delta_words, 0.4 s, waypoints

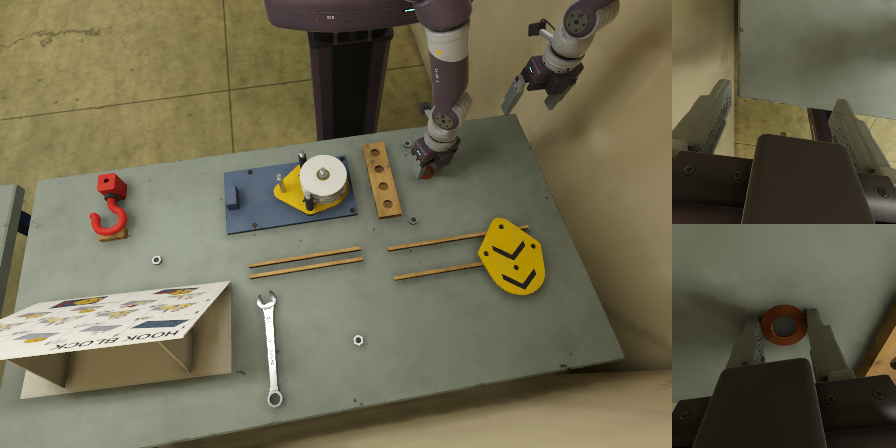R 225 803 499, 0 100 0, -89 0 -45, 42. L 437 666 585, 0 100 -1, -99 0 -15, 94. Base. Camera 816, 0 92 40, 100 0 0

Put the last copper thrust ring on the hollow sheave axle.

R left 3 up 9 near 1 tipaway 0 close 10 L right 0 tipaway 0 B500500500
